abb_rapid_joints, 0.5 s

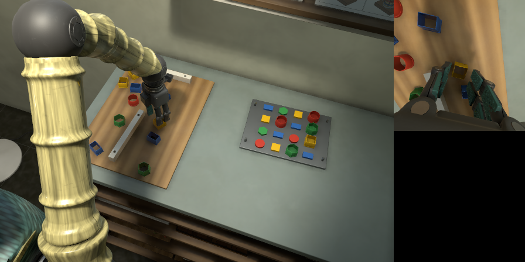R joints 147 -14 1 112 19 -35 27, 687 -126 72, 1 0 -100, -56 -83 0, 46. Torso joints 602. Base. Camera -14 -488 1091, 54 17 -82, 31 -95 1
MoveAbsJ [146.7,-13.6,0.8,111.6,19.0,-35.4,26.8], vmax, fine, tool0;
g_MoveTo 46.0;
Set_torso [602.3];
Set_base [0.0,0.0,0.0];

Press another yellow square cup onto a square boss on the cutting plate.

MoveAbsJ [145.1,-13.1,0.9,111.5,18.9,-34.4,26.2], vmax, fine, tool0;
Set_base [0.2,0.0,0.0];
